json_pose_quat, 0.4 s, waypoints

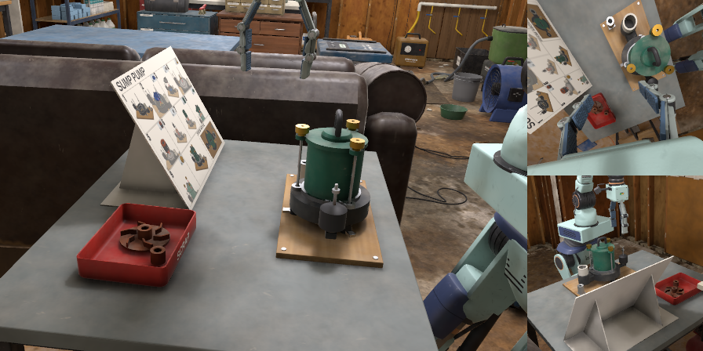R 459 -188 301, 1 -1 -100, -92 40 -1, 100. Base. Camera 572 711 481, -10 -91 -40, -99 9 5
{"arm": {"position": [0.459, -0.188, 0.301], "rotation": [0.002, -0.549, 0.836, -0.005], "gripper": 0.100}, "base": [0.000, 0.000, 0.000]}

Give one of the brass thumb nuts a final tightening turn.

{"done": true}
